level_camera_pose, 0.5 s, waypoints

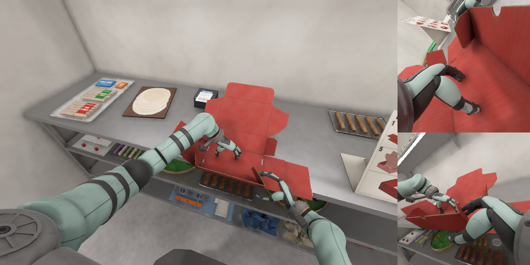R 201 533 277, -86 33 39, 33 -22 92, 60, tips 14 4 104, 18 77 106, 3 76 105. L 109 567 426, 2 100 6, -99 1 16, 68, tips 12 2 104, 18 -79 105, 4 -79 105. Base. Head 19 41. Camera 1441, -1 70 71, 100 2 0
R550633319414533539533478592060t500500500i500500500m500500500 L527642357502600506401501516068t500500500i500500500m500500500 B500500500 E500500

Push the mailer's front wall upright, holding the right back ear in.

R577624320411529536534486593059i499498500 L527644357501600505401500516065t501497501i500502501m500500501 B499499500 E499500
